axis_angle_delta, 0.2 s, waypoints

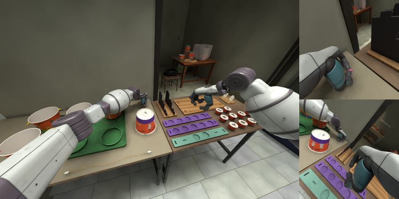R 700 -297 1025, 0 0 -100, 86 50 0, 10, tips 24 36 133, 26 79 135, 9 54 93. L 1000 43 799, -6 -25 -97, -99 11 3, 0, tips 25 -45 133, 28 -69 135, 9 -54 81. Base. Head 0 35. Camera 222 0 1416, 82 0 -57, 0 -100 0

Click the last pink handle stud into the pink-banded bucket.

right position: 0.0 0.3 0.2; rotation: -0.67 -0.67 0.33 1.5; thumb: 0.0 0.0 0.0; index: 0.0 0.0 0.0; middle: -0.1 0.0 0.0
left position: 0.0 0.3 1.2; thumb: 0.1 -0.8 -0.4; index: 0.1 0.8 -0.5; middle: 0.0 -0.1 -0.2
base: 0.0 0.0 0.0
